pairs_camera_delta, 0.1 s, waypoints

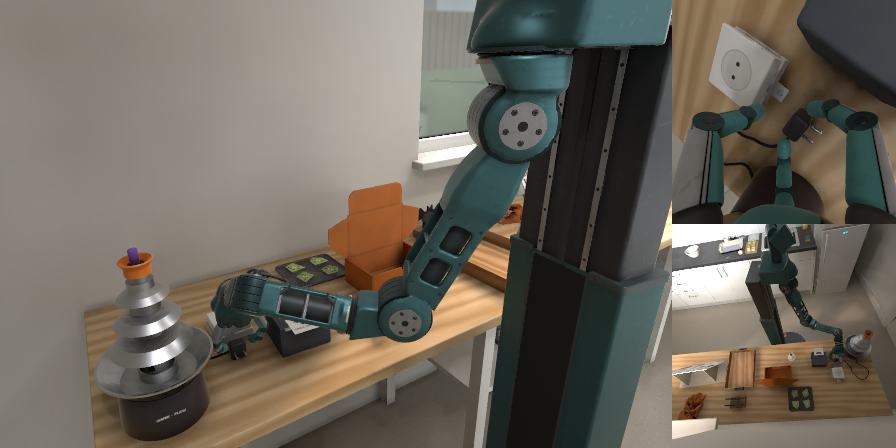R -225 245 944, -19 72 66, 48 66 -58, 55, tips 0 -34 152, 34 20 152, -29 17 152. Base. Camera 1387, -3 -93 -36

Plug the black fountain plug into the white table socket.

position x=+0 y=+3 z=+1 rotation rx=-0.1 ry=-0.5 rz=-0.4 grip=-7 thumb thumb_x=+0 thumb_y=+1 thumb_z=+0 index index_x=-4 index_y=-2 index_z=+0 middle middle_x=+2 middle_y=-1 middle_z=+0 | base forward=+0 left=+0 turn_left=+0.0
